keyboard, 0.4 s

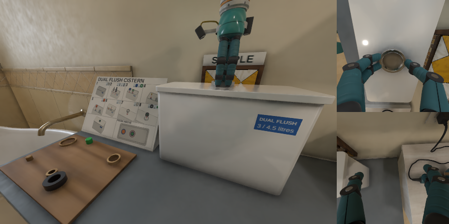R 448 -36 159, 30 81 50, 90 -7 -43, 126, tips 0 -75 145, 12 74 147, -12 74 146. L 150 22 322, 1 100 0, 39 -1 92, 49, tips 0 34 145, 12 -33 147, -12 -32 146. Base. Head 23 20. Camera 1074, 0 34 94, 100 0 0

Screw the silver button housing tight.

L> a1 e1 z2 thumb 0 19 4 index 0 -17 3 middle 0 -16 3
